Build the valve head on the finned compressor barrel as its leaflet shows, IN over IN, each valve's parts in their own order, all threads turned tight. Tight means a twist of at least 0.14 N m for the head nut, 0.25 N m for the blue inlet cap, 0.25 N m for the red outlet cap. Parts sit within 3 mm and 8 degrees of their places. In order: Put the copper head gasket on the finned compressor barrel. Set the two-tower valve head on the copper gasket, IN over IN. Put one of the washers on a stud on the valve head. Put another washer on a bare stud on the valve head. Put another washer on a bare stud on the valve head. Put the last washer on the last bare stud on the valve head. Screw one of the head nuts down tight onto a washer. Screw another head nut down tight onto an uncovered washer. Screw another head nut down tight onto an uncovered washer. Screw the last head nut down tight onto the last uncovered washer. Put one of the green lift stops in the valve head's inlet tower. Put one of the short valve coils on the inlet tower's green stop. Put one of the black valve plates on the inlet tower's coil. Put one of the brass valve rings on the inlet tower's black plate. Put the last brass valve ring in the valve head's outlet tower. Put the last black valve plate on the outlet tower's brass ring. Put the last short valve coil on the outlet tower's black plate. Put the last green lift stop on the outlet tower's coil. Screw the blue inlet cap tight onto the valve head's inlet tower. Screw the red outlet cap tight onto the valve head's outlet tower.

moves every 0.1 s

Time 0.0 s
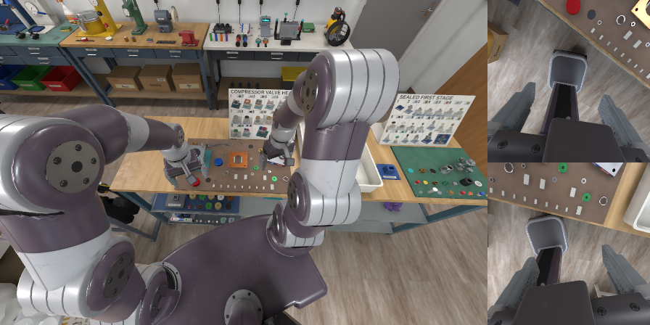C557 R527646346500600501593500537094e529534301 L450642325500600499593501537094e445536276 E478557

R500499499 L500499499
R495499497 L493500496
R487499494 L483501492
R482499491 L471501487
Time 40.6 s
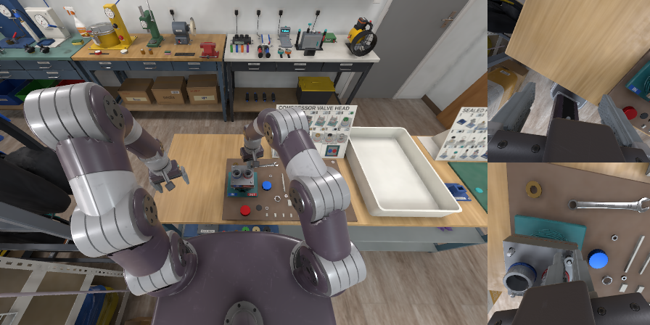C555 R506681374500600500594500533014e523574328 L427662336500600500593500536094e438543302 E500555

hold
hold
R501501499
R501503499
R501503499
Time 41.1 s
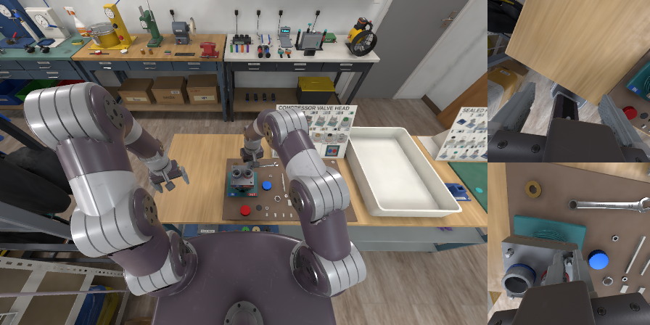C555 R506683374500600500594500533014e523575328 L427662336500600500593500536094e438543302 E500555

R501502499
hold
hold
hold
R501499498500500500510
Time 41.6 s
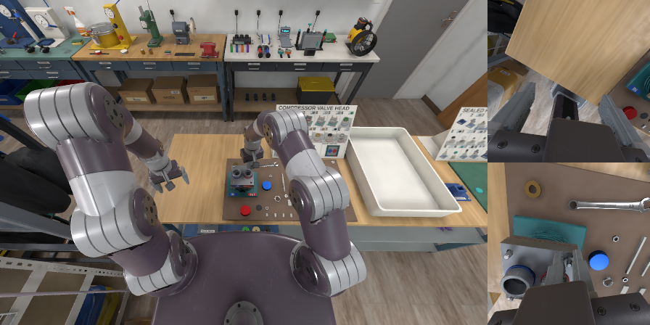C555 R506683374500600500594500533014e523575328 L427662336500600500593500536094e438543302 E500555

R501499498500500500509
R501499499
hold
R501498499
R501494499
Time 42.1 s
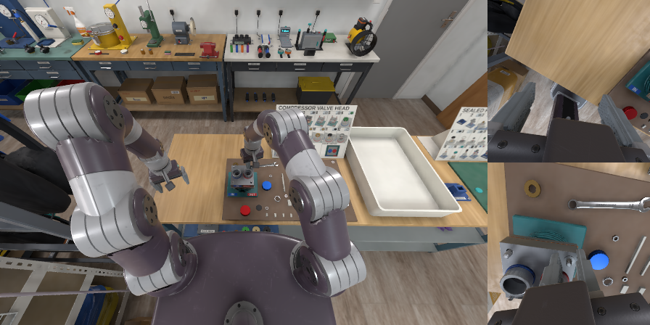C555 R506683374500600500594500533023e522575328 L427662336500600500593500536094e438543302 E500555

R500488499
R500481499
R501482499
R501491499
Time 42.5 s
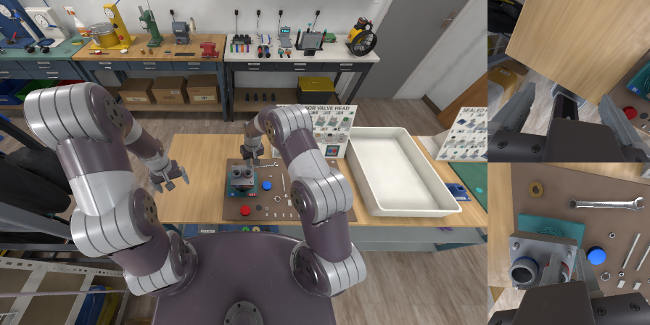C555 R506677374500600500594500533023e523571326 L427662336500600500593500536094e438543302 E500555

hold
hold
R507491497
R515485495500501500500
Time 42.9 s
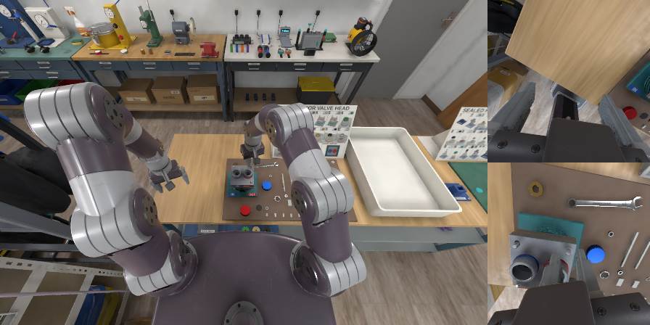C555 R507675374500600500594500533023e524569325 L427662336500600500593500536094e438543302 E500555

R530491490500505500500
R543501487500509500500
R548510486500511500500
R550515485500513500500
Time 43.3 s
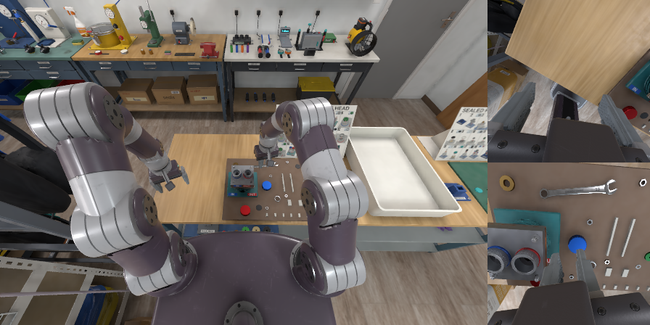C555 R523675369500600500598500521023e533564324 L427662336500600500593500536094e438543303 E500555

R550516485500515499500e527500506 Le500500500
R549516485500517499500
R549516485500517499500
R549516485500517499500
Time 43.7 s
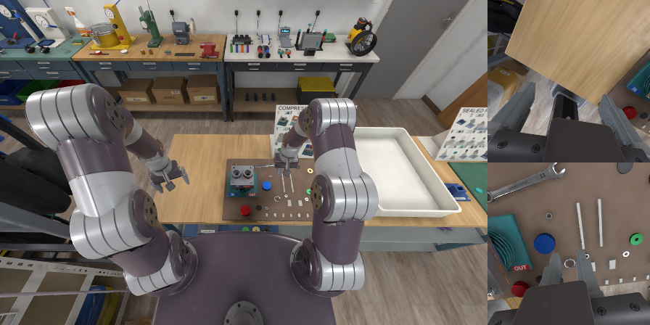C555 R545683363500600500600500497023e546566326 L427663336500600500593500536094e438544302 E500555

R550517485500518499500
R550517485500518499500
R549516485500518499500
R550516485500517499500
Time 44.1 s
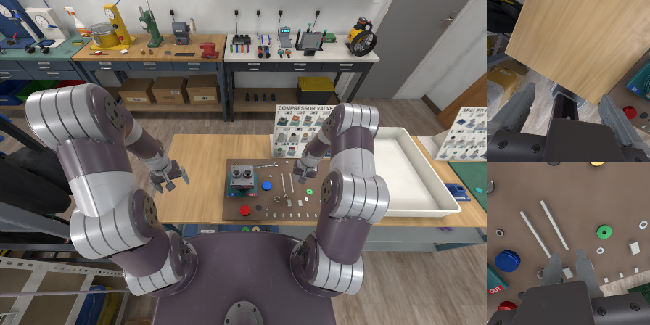C555 R564689358500600500596500473023e560570326 L427663336500600500593500536094e438544302 E500555

R550516485500516499500
R549517486500515499500
R548516486500513499500
R546515486500511499500
